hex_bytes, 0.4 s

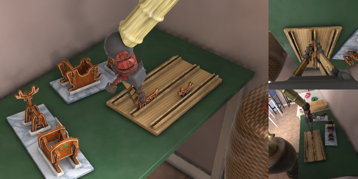R 55 926 1110, 26 92 30, -76 0 65, 6. Camera 997, 2 63 78, 100 -4 0

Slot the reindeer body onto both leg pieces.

6DB8335C57CA7F9773F18
